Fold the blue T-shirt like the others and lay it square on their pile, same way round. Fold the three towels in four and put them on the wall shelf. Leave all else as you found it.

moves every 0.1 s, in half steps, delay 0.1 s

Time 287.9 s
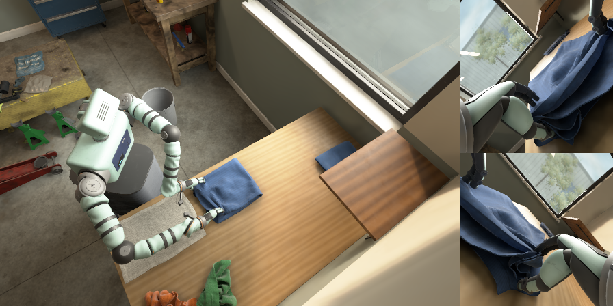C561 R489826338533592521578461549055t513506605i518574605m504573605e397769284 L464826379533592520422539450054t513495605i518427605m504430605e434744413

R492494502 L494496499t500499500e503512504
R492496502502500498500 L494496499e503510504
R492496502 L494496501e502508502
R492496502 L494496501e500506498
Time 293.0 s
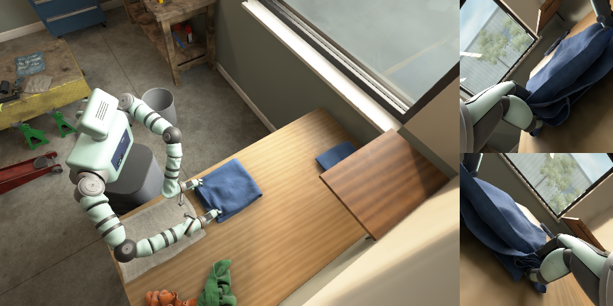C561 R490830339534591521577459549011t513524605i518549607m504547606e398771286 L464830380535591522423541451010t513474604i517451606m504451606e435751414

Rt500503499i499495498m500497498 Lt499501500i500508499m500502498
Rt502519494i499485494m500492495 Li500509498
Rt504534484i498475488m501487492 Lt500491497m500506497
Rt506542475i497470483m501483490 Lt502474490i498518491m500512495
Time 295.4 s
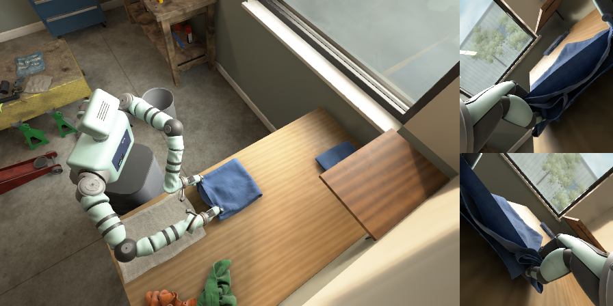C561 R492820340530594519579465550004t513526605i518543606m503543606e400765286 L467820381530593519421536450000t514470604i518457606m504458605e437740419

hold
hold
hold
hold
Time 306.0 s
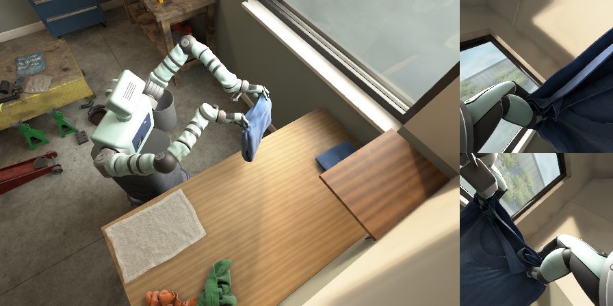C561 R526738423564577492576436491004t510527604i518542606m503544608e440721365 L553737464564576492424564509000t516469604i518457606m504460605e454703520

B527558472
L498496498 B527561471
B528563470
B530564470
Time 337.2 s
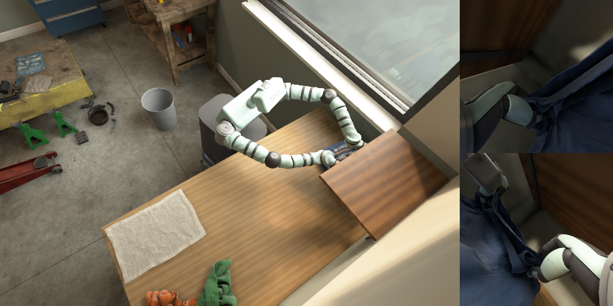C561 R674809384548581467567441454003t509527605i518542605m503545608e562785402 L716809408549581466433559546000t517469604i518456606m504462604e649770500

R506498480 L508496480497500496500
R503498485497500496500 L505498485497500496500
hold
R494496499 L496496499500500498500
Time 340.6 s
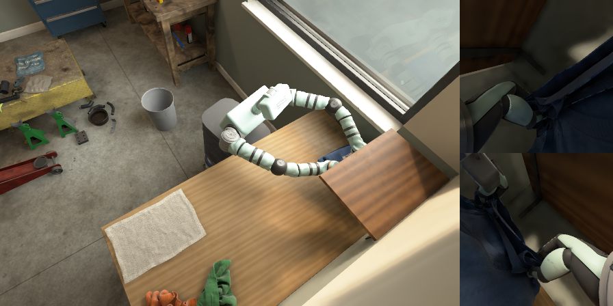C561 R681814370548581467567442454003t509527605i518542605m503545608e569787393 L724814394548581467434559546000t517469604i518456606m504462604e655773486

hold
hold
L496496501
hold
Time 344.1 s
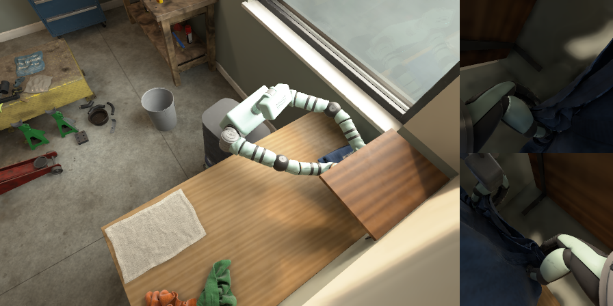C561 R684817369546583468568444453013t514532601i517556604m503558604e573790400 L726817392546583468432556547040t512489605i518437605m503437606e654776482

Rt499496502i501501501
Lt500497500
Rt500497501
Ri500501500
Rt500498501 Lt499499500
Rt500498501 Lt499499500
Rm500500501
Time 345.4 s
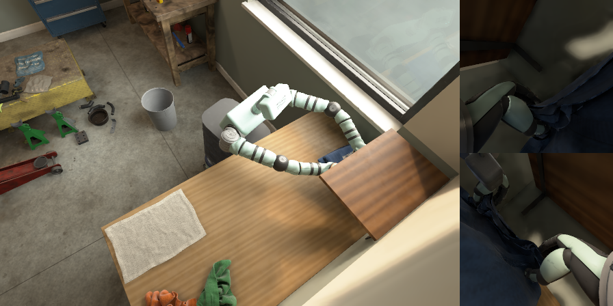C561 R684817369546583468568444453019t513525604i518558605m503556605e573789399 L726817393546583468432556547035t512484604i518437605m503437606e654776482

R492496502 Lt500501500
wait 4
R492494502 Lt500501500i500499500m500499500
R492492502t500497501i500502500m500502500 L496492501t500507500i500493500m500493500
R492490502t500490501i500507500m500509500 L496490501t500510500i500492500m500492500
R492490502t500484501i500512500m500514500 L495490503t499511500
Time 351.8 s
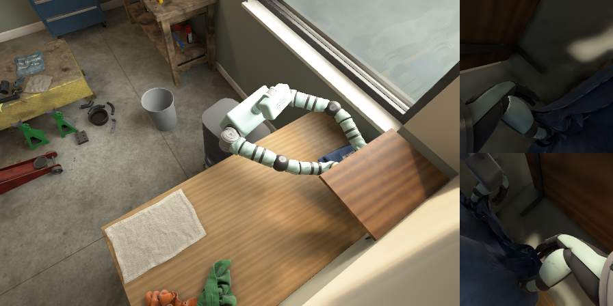C561 R684814369546583468568444453051t513507605i518571606m503572605e572788399 L726815393546583468432556547052t513493604i518429605m503429606e654775482

L494498499 B525493500
R498506492 B531492500
B529492500
B519495500
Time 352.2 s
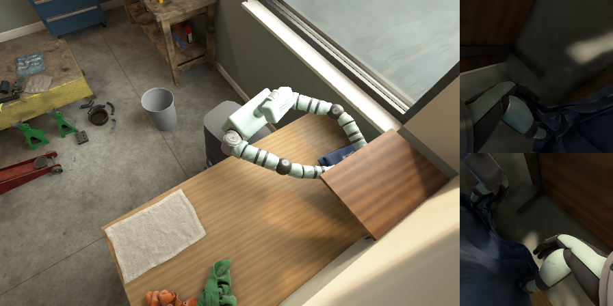C561 R688815360546583468568444453052t513507605i518571606m503572605e577789391 L730815384546583468432556547052t513493604i518429605m503429606e659775473

hold
hold
hold
R490500500
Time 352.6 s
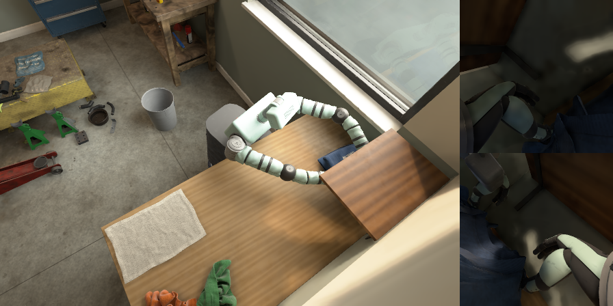C561 R691814356546583468568444453052t513507605i518571606m503572605e580788386 L733814380546583468432556547052t513493604i518429605m503429606e662774470

hold
hold
hold
R491492504
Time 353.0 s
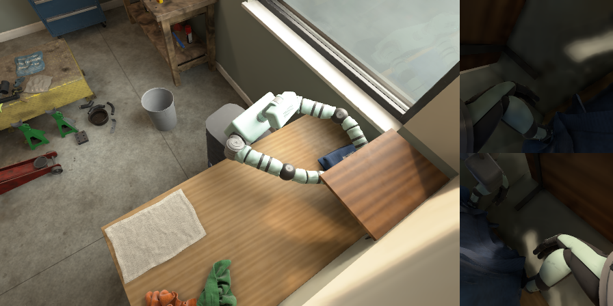C561 R691815356546583468568444453052t513507605i518571606m503572605e580788386 L733815380546583468432556547052t513493604i518429605m503429606e661775469

hold
hold
hold
R492496502
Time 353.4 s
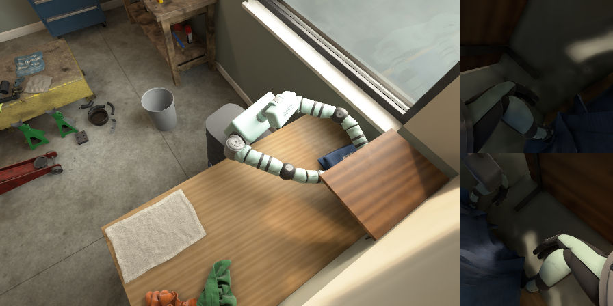C561 R691814356546583468568444453052t513507605i518571606m503572605e580788387 L733814380546583468432556547052t513493604i518429605m503429606e661775469

L495494503
R492490502497500496500 L495490503497500496500
R490486502497500495500 L494484501497500495500
R490484502496500493500 L494482501497500495500
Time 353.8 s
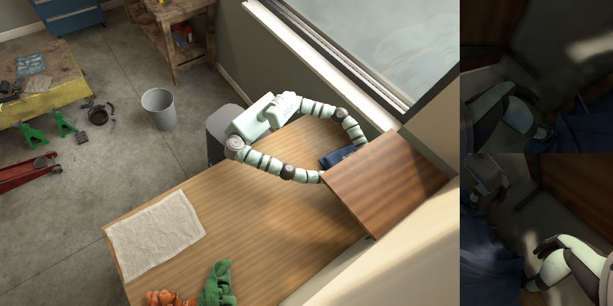C561 R691814356547582467568443453052t513507605i518571606m503572605e579788386 L733814380547582468433557547052t513493604i518429605m503429606e661775470

R492482502496500493500 L495480503494500493500
R492486500497500495500 L496484503
R492492502
L496496501500500498500
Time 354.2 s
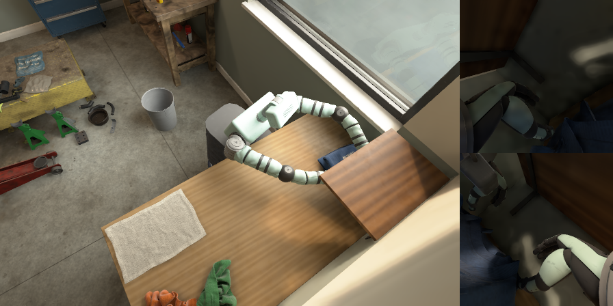C561 R691811356551579465565439455052t513507605i518571606m503572605e578787383 L733811380550579465435561545052t513493604i518429605m503429606e662774471

hold
hold
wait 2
R494496501
R496496501
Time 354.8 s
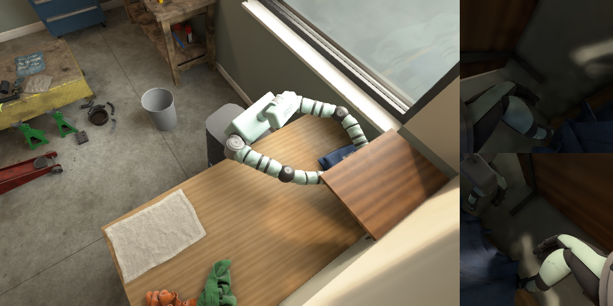C561 R691811356551579465565438455052t513507605i518571606m503572605e578788383 L733811380551579465435562545052t513493604i518429605m503429606e662774471

hold
hold
hold
hold
R492492502498500498500t500502500i500499500m500498500 L495492503500500498500t500498500i500502500m500503500
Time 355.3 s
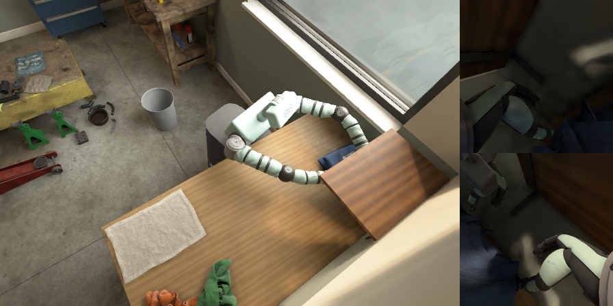C561 R691811356551579465565438455052t513507605i518571606m503572605e578788384 L733811380551579465435562545052t513493604i518429605m503429606e662774471

R491490504497500496500t500507500i500493500m500492500 L493488504497500496500t500492500i500508500m500508500
R491488504497500496500t500511500i500489500m500488500 L493488506497500496500t500488500i500512500m500512500
R491488504497500496500t500511500i500489500m500489500 L493488504497500496500t500499500i500502500m500502500
R491488504497500496500t500511498i500494499m500496499 L493488504497500496500t501488498i500507499m500504499e494490489
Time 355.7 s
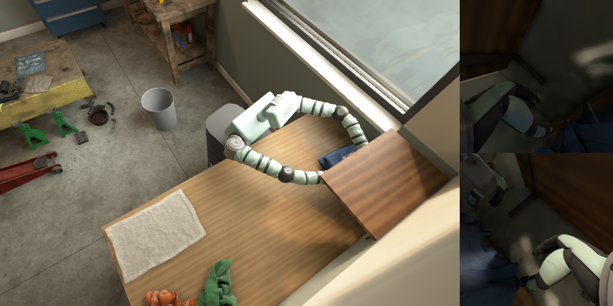C561 R691809357552577464564437456040t513512605i518565606m503565606e577787382 L733810380552577464436563544039t513487605i518435605m503435606e662774473

R493490504499500496500t500500499i500497500m500498500 L490492502497500496500t500499500i500503500m500503500e486476480
R493488506499500496500t500501500i500497500m500498500 L485500495499502496500t500497500i500505500m500505500e468458454
R493488504497500496500t501514496i500488497m500493498 L492490502499500496500t500494499i500504499m500503499e452444436
R492492502t500500501i500499500m500499500 L502478510t502476493i500515496m500508497e462462457
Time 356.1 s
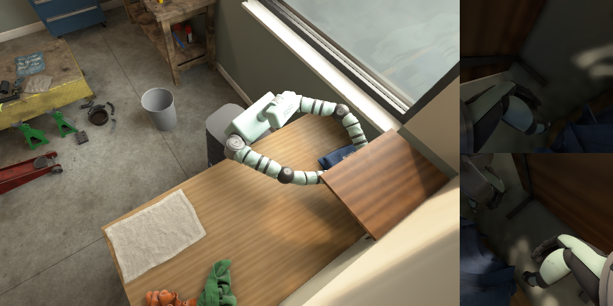C561 R690807357554575463562434457027t513519604i518559606m503559605e576787381 L731809380554575462438566544029t513482604i518440605m503440606e659767469

R492496502500500498500t500498501i500503500 L502484510t500499500i500501500m500501500
L499494506500498500500t501490497i500507498m500504499
R496498503 Lt499512503i500492502m500497501
Lm500497501
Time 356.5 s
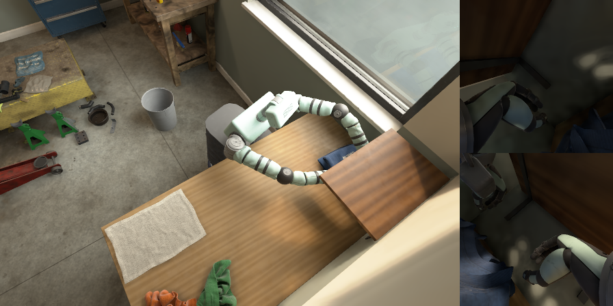C561 R690807358555574462561433458024t513521604i518558605m503558605e576787380 L732807381555575462439567542013t514472602i518447604m503444604e654760465

hold
B495501500
B485502500
B473504500
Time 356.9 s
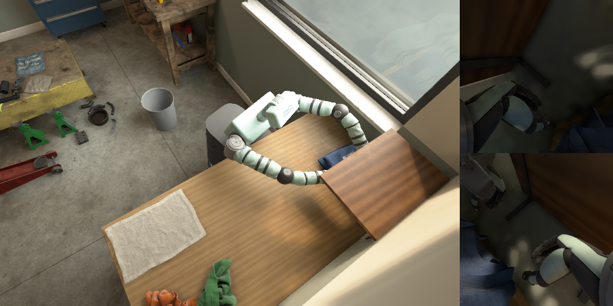C561 R690807358555574462561433457026t513520605i518559605m503558605e576787381 L732807381555575462439567542025t513479604i518442605m503441605e654760465

B463506500
B455507499
B448508499
R494500499 B442509500
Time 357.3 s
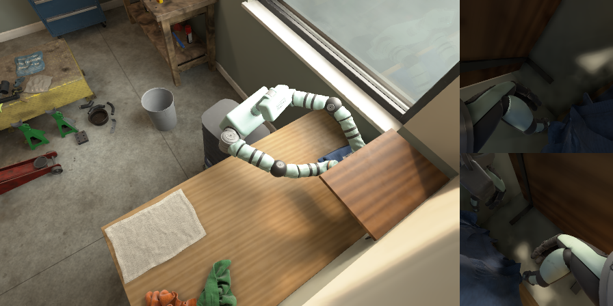C561 R680806371555574462561433458026t513520605i518559605m503558605e566787393 L722807394555575462439567542026t513480604i518441605m503441605e645760478

B438509500
B436510500
L495494503 B436510500
B437510499
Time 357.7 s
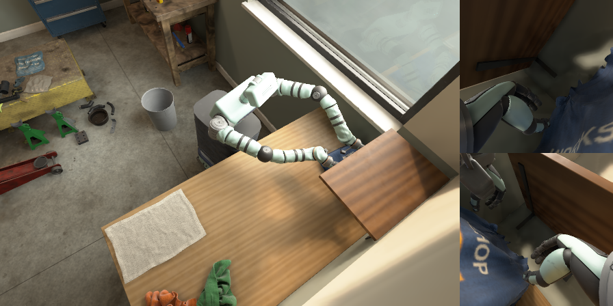C561 R664807392555574462561433457026t513520605i518559605m503558605e550787415 L706807416555575462439567542026t513480604i518441605m503441605e629760500

B441509499
B446508500
B453507500
B462506500
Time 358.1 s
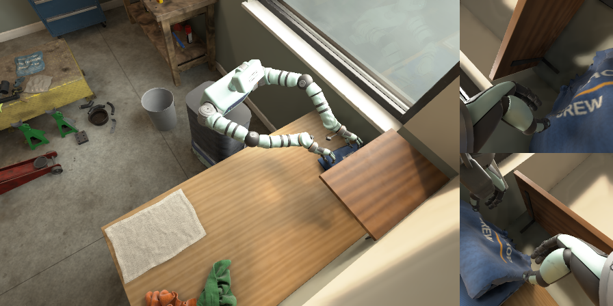C561 R648807414555574462561433457026t513520605i518559605m503558605e535787437 L690807438555575462439567543026t513480604i518441605m503441605e613761521

B471505500
B481503500
hold
hold
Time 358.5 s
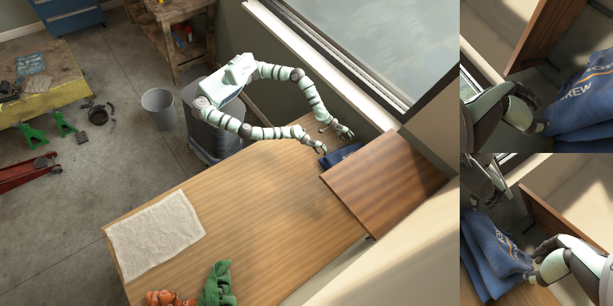C561 R640807425555574462561433457026t513520605i518559605m503558605e527787448 L682807449555575462439567543026t513480604i518441605m503441605e605761531

hold
hold
hold
hold
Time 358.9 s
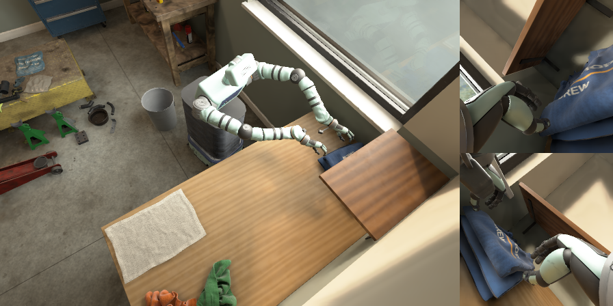C561 R640808424555575462561433457026t513520605i518559605m503558605e527787448 L683808448555575462439566543026t513480604i518441605m503441605e605761532

hold
hold
hold
hold
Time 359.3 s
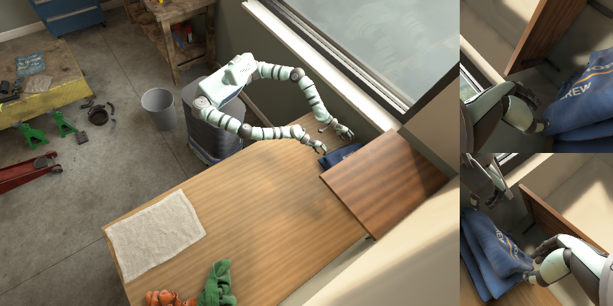C561 R640807425555574462561433457026t513520605i518559605m503558605e526787448 L682807448555575462439567543026t513480604i518441605m503441605e605760532

hold
B507504500
B519511500
B530517500
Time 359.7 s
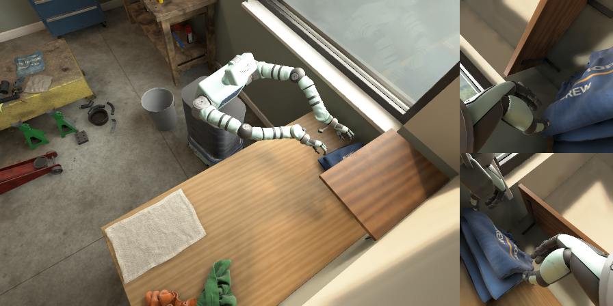C561 R640806425555574462560433457026t513520605i518559605m503558605e528787447 L683806448555574462439567542026t513480604i518441605m503441605e606760532

B533518500
B527515500
B515508500
hold
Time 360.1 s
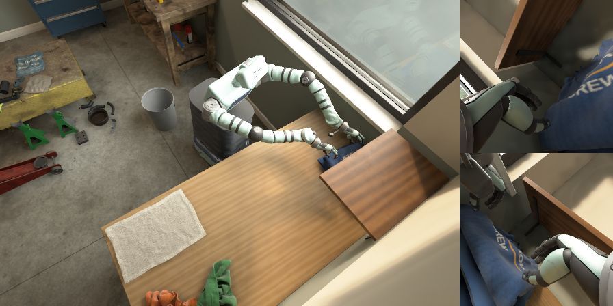C561 R657809420554575462561434457026t513520605i518559605m503558605e542787444 L700810443554575462438566543026t513480604i518441605m503441605e620761527

hold
hold
hold
hold
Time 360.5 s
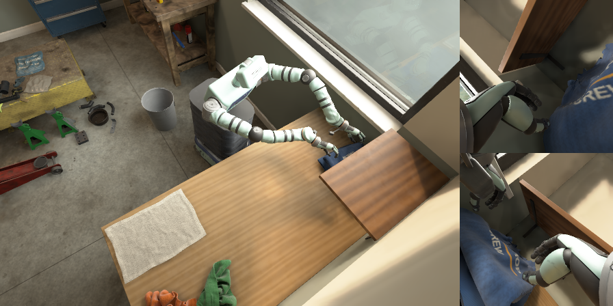C561 R655806420555574462560433457026t513520605i518559605m503558605e542787443 L697805444555574462439567542026t513480604i518441605m503441605e621760527

hold
hold
hold
hold
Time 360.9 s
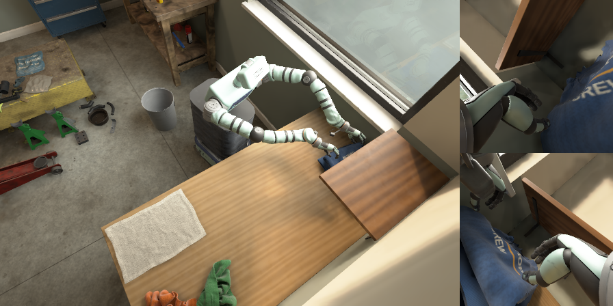C561 R657807420555574462561433457026t513520605i518559605m503558605e543787443 L699807444555575462439567543026t513480604i518441605m503441605e621760527

R497500507503500504500t500499500i500501500m500501500 L496500503503500504500t500501500i500498500m500499500
R500502512506500507500t500494500i500506500m500507500 L496502503506500507500t500507500i500493500m500493500
R501500516506500509500t500488500i500512500m500512500 L495500503506500509500t500513500i500488500m500488500e501510494
R500500518506500509500t500486500i500513500m500514500 L493500506506500509500t500514500i500487500m500487500
